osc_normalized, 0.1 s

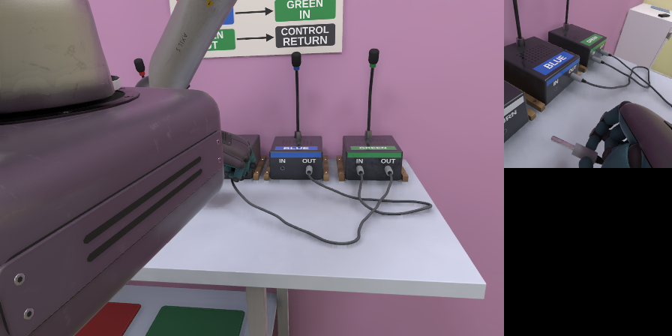R 583 67 49, 40 14 -91, 33 -94 0, 1, tips 19 35 106, 19 57 107, 6 45 63, -10 43 56, -22 41 51. Base. Camera -139 -214 328, 90 30 -32, 30 -95 -5

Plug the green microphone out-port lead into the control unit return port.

[0.061, 0.032, -0.041, 0.004, -0.002, -0.049, 1.00, 0.000, 0.000, 0.000, 0.000, 0.000, 0.000, 0.000, 0.000, 0.000, 0.000, 0.000, 0.000, 0.000, 0.000, 0.000, 0.000, 0.000, 0.000]
